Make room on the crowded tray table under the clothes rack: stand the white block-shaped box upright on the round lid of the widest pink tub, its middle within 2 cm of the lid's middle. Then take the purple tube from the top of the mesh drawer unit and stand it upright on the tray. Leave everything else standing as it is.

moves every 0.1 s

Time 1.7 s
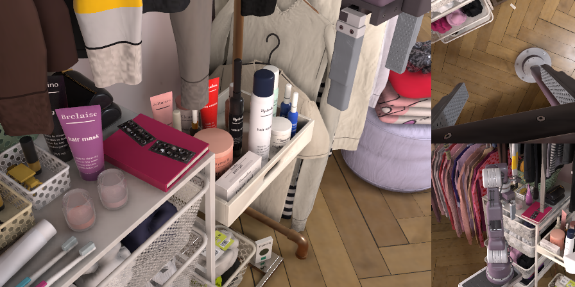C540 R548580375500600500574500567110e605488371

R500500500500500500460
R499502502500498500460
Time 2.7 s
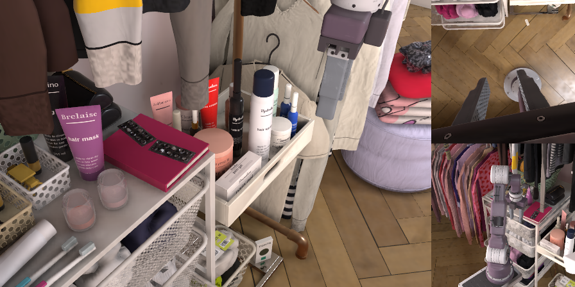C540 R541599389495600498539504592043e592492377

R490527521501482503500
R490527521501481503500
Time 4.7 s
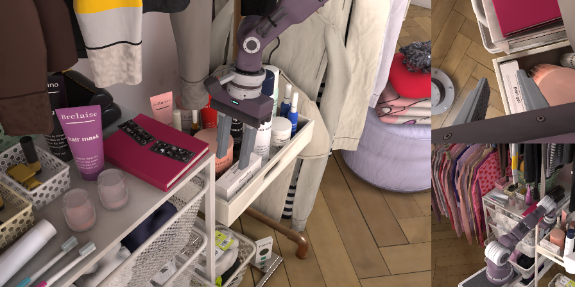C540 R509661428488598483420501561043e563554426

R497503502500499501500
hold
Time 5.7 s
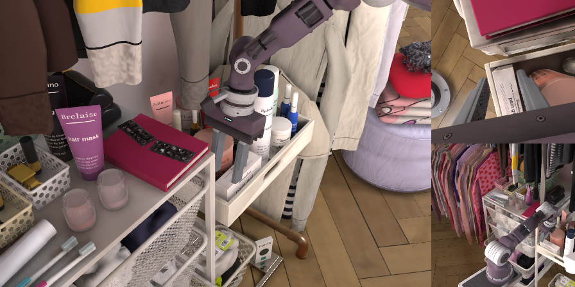C540 R506673428488598483420501560043e561566425

R499524500
R500518500
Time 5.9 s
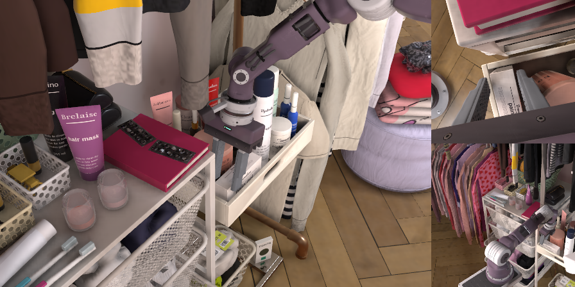C540 R506677428488598483420501560043e560571424

R500513500
R500507501
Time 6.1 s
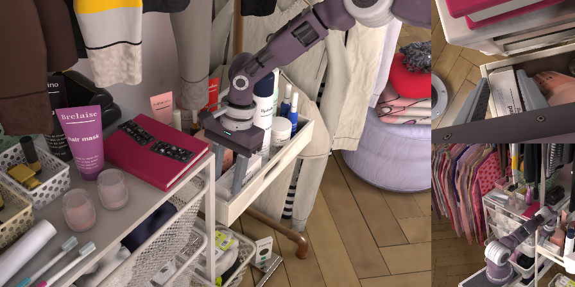C540 R506680428488598483420501560043e560574424

hold
hold
hold
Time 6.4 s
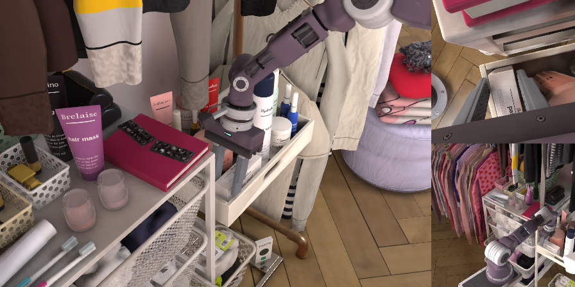C540 R506680428488598483420500560043e560574424

R500500500500500500487
hold
hold
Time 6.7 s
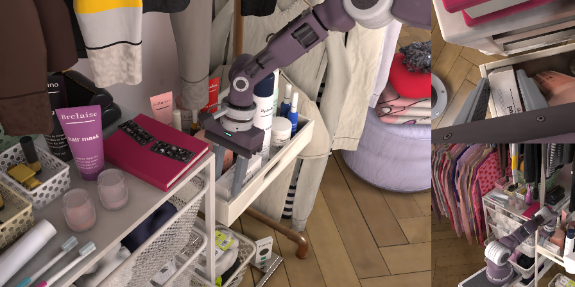C540 R506680428488598483420500560034e560574424

hold
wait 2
R499496500
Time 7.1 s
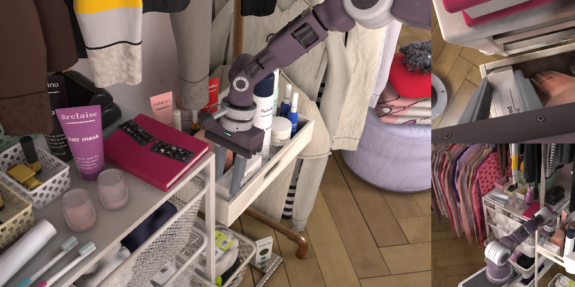C540 R506680428488598483420500560034e560574424

R499490500
R500480500
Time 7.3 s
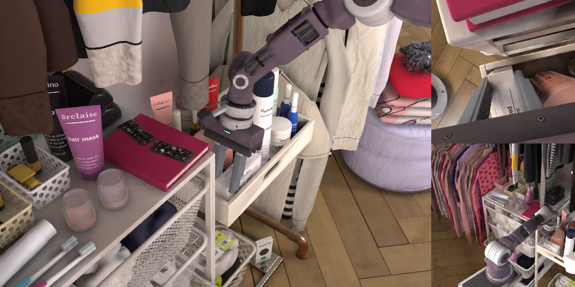C540 R506678428487598483420500560034e560572424

R501470501
R502461502
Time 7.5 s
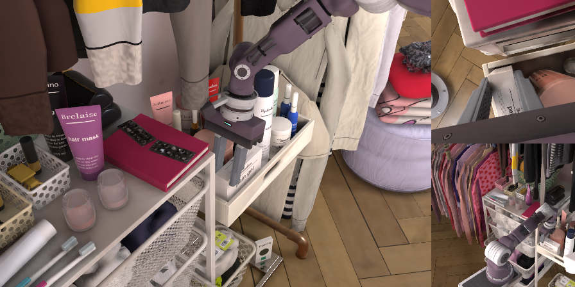C540 R506672428487598483420500561034e561566425

R502453502500499500500
R502452502
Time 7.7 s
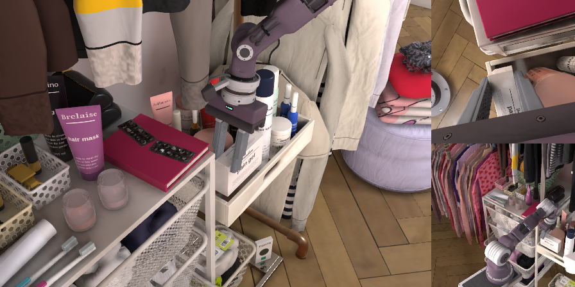C540 R506662429487598484420499560034e562557425

R502457502
R501465501
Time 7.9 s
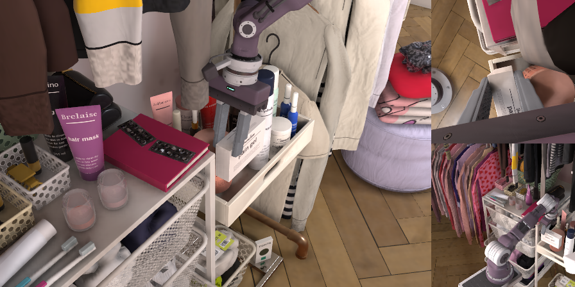C540 R507652429487598484420499560034e564550426

R501476501
R501487500
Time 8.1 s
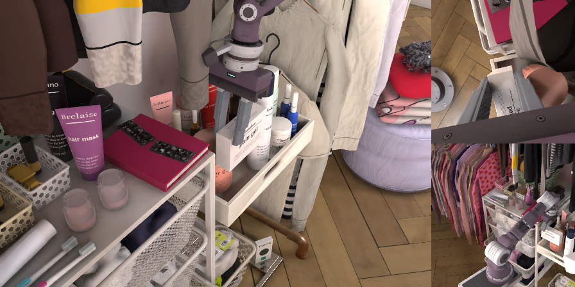C540 R507646429487598483420500560034e566546426

R500495500
hold
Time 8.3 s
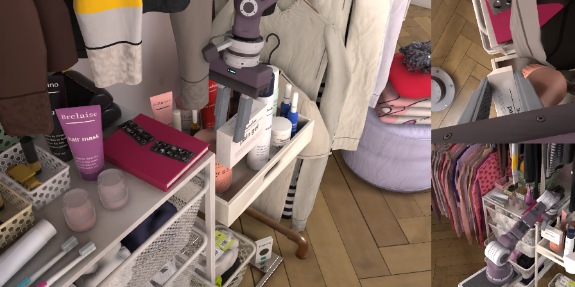C540 R507645429487598483420500560034e566545426

hold
hold
R495500505
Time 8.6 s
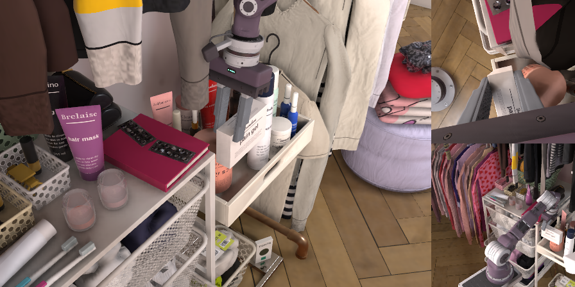C540 R507645429487598483420500560034e566545426

R488500511
R479499517501500501500
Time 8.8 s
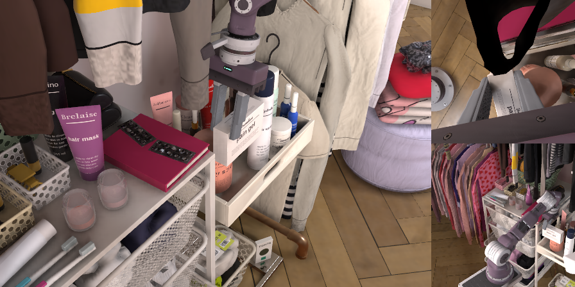C540 R505645432488598483420500560034e565549425

R473499521502500502500
R477502518
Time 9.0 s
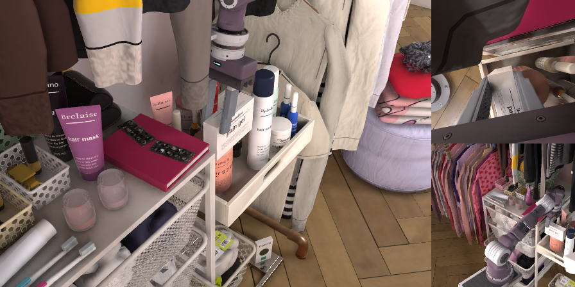C540 R499645436487598484420499560034e561556424

R485506513
R492508507
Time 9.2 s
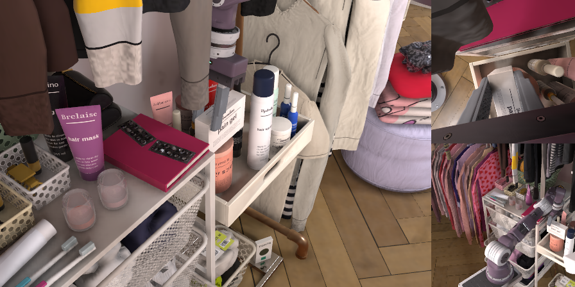C540 R496646439486598484420498560034e558563421

R497510503
hold
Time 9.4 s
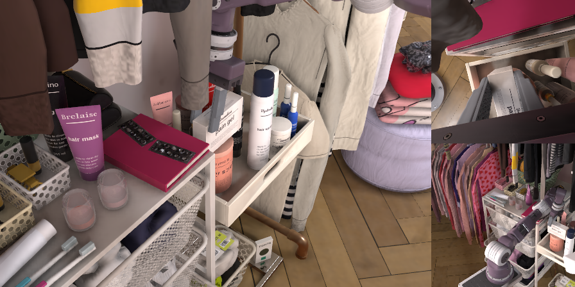C540 R495648439486598484420498560034e557566420

R499502500
hold
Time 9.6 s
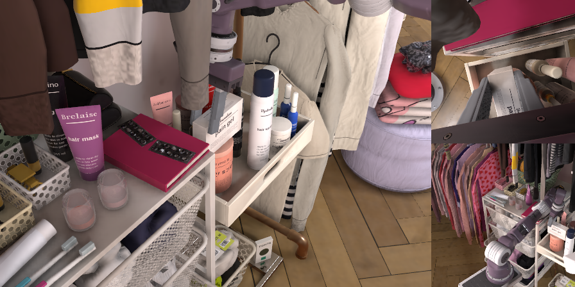C540 R495649440486598485420498560034e557567420

hold
R500501500500500501522
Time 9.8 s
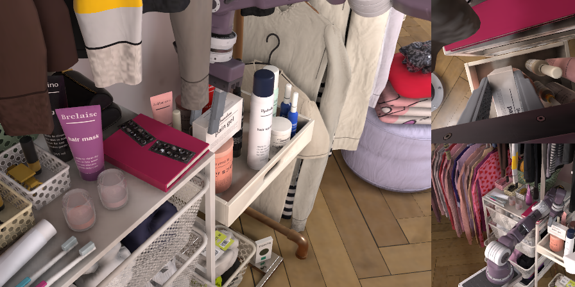C540 R495649440486598485420498560034e557567420

hold
hold
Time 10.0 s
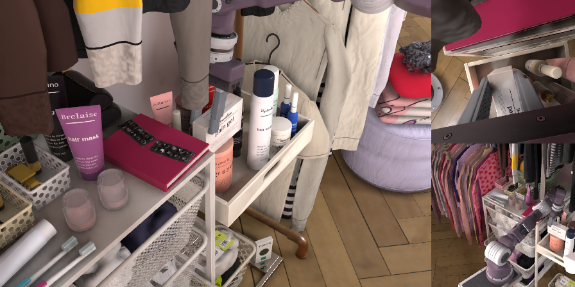C540 R495649439485598485420497560035e558566421

hold
hold
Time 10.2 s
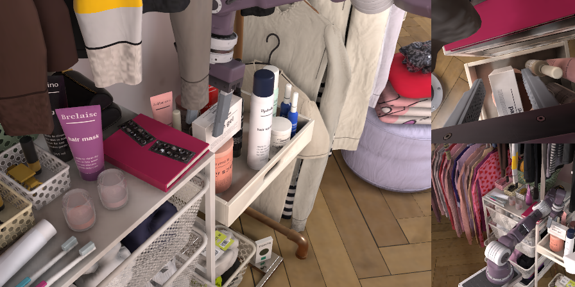C540 R495649439485598485420497560056e558566421

hold
R499495500
R499488499
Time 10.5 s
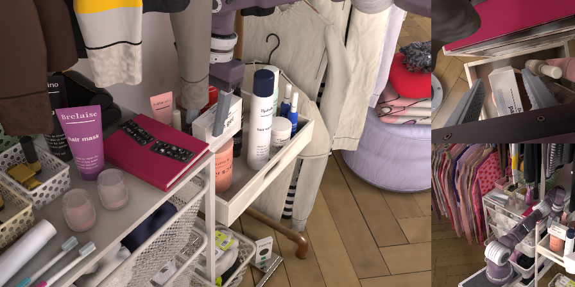C540 R495648439485598485420497560056e558565420

R501483497
R505481494
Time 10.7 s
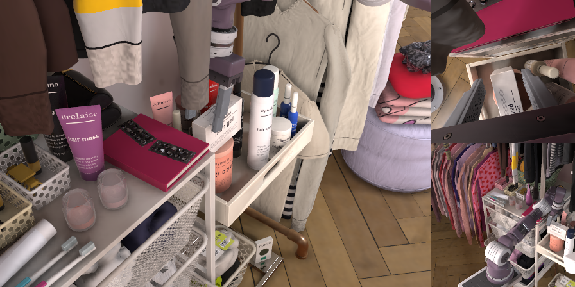C540 R495644439485598485420497560056e558562421

R511485490499502500500
R517493486499505500500
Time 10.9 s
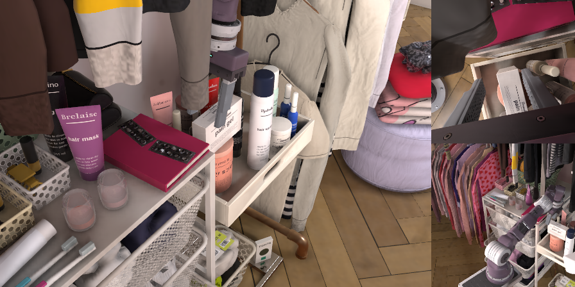C540 R497641437485598485421497561056e561554423

R524498481498509501500
R531499475497514501500
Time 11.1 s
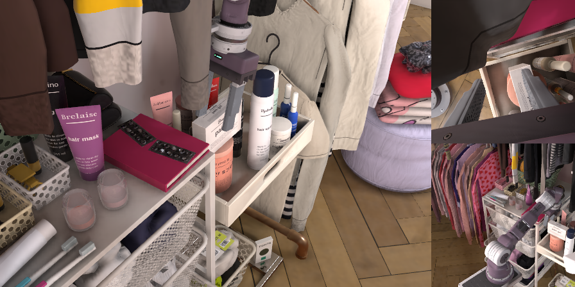C540 R501640433483597485425497566056e565545425

R533499471496516502500
R529497471495517504500
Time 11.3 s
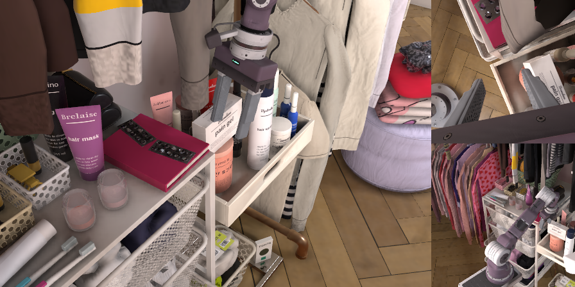C540 R509640427479597485434497575056e569535424

R519494472494516507500
R506492474493513510500
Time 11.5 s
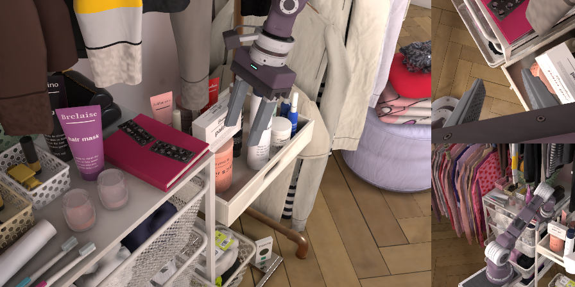C540 R513639421472595485444497583056e572528421

R496490477493511512500
R489487479493510514500
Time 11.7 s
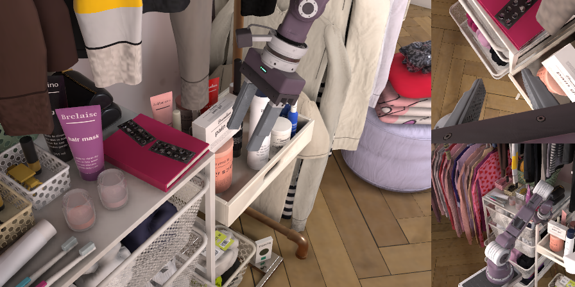C540 R512637416462591483452496588056e574525420

R485486481494508515500
R483486483494508516500
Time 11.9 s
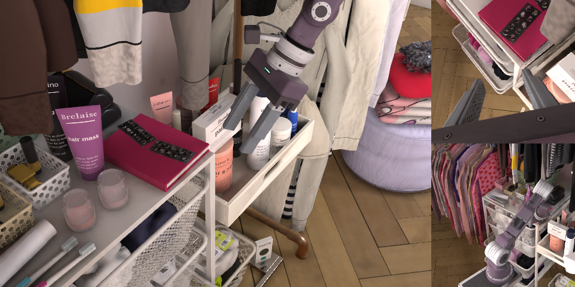C540 R509634412451585482459495591056e575523421

R482486483494508516500
R482486483494508516500
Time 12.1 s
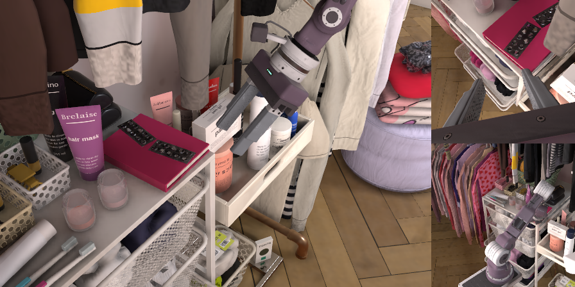C540 R505631409439578482465494594056e576524422

R482485484494508516500
R481484485494508517500
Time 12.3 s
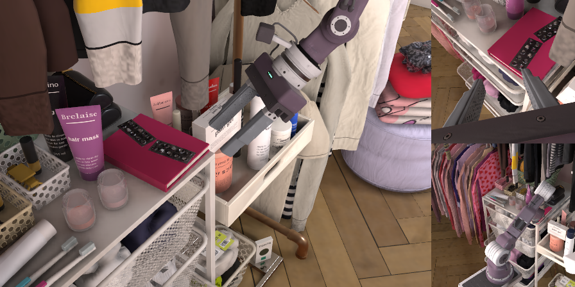C540 R502627405430569483472495596056e575525423

R481485485495508517500
R480485487495508517500e489517502
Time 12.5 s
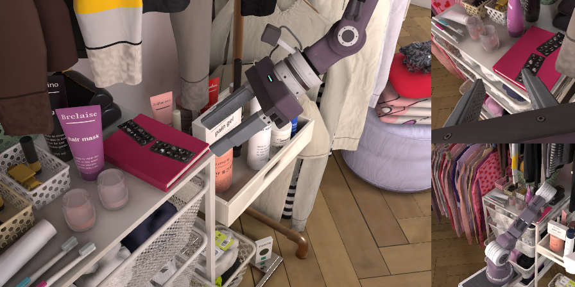C540 R497624402421559485479495598056e574528424

R478486489495508517520e487520501
R476487491496509517500e485525502
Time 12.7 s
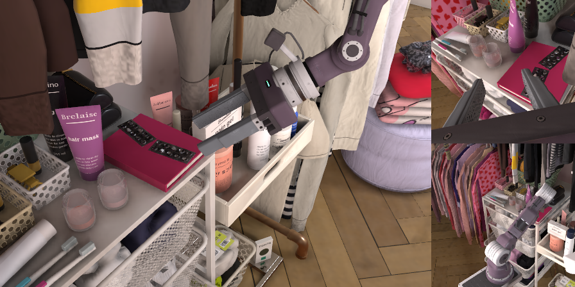C540 R493621399413548489485497599056e571532424

R472488494497509517500
R469490497497509517500
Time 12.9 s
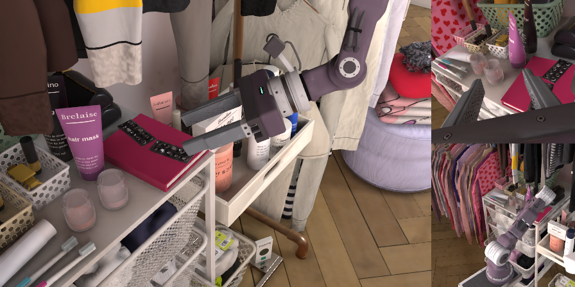C540 R487618398407537494493498600071e568538424

R465491501498509517500
R460493506500510517500
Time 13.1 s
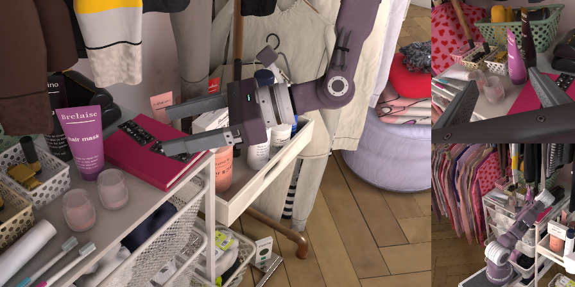C540 R479616398403525500500499600076e563546423

R460495509501510516500
R462496509500509514500
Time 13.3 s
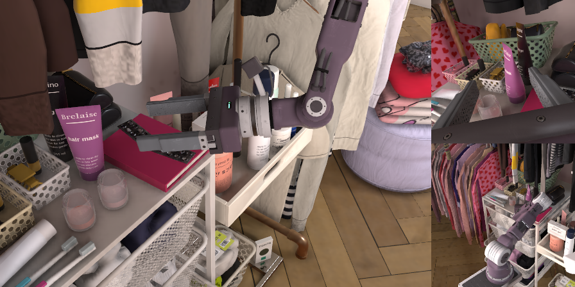C540 R470615400401513507507499600076e559554420

R469497507500507511500
R478498505501505508500
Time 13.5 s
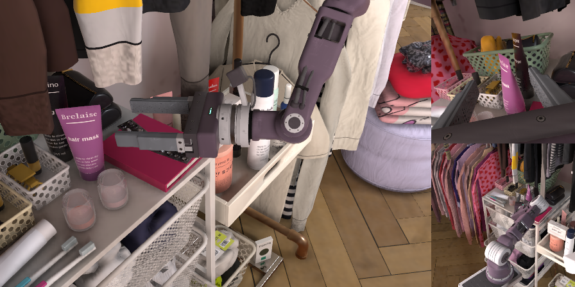C540 R463615401401505513513500599076e556560417

R488499503501503505500
R495500501
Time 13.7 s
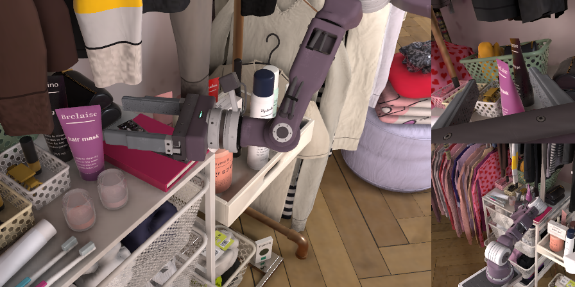C540 R460614402401500516516500599076e554563415

hold
hold
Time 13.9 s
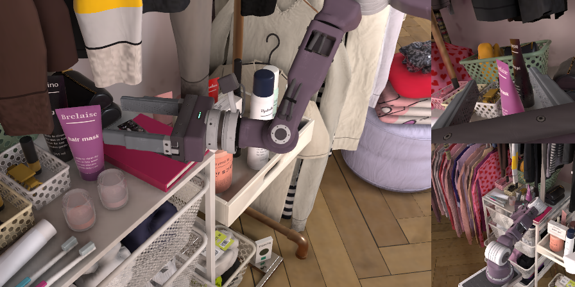C540 R460614402401500516516500599076e554564415

hold
R495500501
R488500503
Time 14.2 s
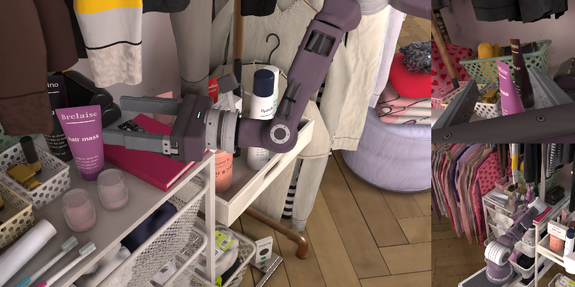C540 R459614403401500516516500599076e554564415

R480500504500501500500
R474501504500502500500
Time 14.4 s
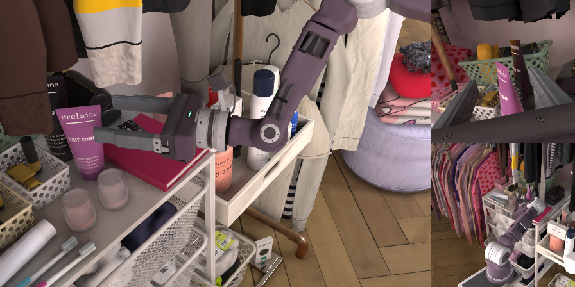C540 R455614403401500516516500599076e553565413

R472501505
R473501505500502500472
